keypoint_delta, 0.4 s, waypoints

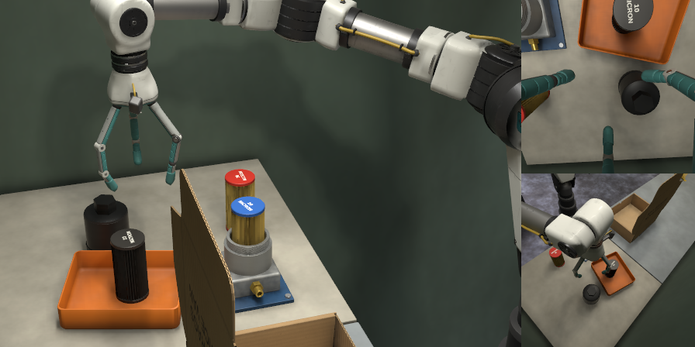R -212 740 1301, 1 100 -1, -95 2 31, 97, tips 0 -55 199, 47 28 200, -48 28 200. Base. Camera 1739, 0 49 87, 100 0 0

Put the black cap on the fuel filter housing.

R428543531498501500498497503t500500500i500500500m500500500 B500500500
